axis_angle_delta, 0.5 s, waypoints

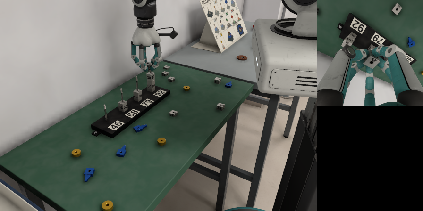R 508 -187 163, 0 0 -100, 66 75 0, 19, tips 0 -17 146, 19 -7 146, 11 15 146, -11 12 145, -16 -4 145. Base. Camera 240 763 599, 20 -83 -53, -97 -22 -2

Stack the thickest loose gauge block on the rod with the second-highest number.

position: 4.1 1.5 -1.0; rotation: 0.16 -0.09 0.98 1.9; gripper: 0.4; thumb: 0.0 1.5 -0.9; index: -2.1 0.6 -1.3; middle: -1.1 -1.8 -1.2; ring: 1.4 -0.8 -0.9; little: 1.7 -0.3 -1.0
base: 0.0 0.0 0.0
